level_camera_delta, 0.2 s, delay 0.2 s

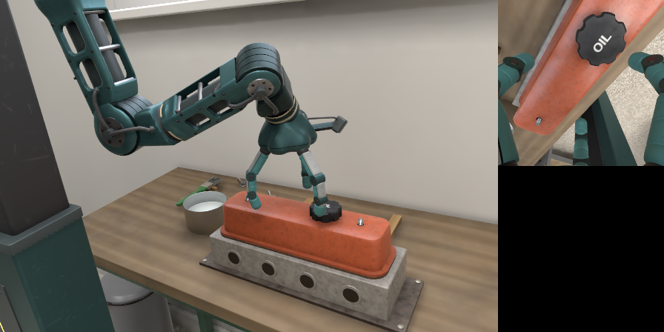R 49 321 636, 4 100 -5, -47 -2 -88, 118, tips 0 -67 153, 59 34 153, -58 34 153. Base. Camera 498, -4 37 93, 100 10 0

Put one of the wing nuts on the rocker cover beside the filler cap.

R491485545470439482468t500512500i483490500m517490500 B500500500
